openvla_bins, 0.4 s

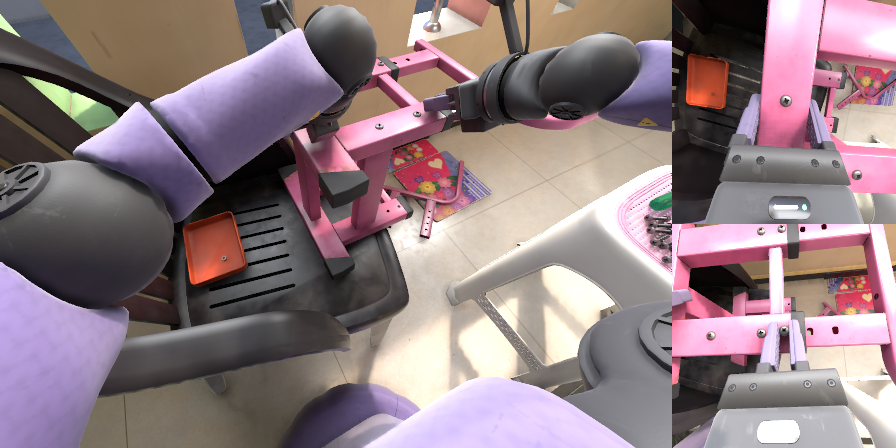R 149 -179 387, -39 -29 87, 88 -41 25, 11. L -48 -149 396, -28 -2 96, 89 -37 26, 50. Camera 905, 0 -53 -85

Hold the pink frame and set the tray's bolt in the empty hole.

128 128 128 128 128 128 72 128 128 128 128 128 128 150
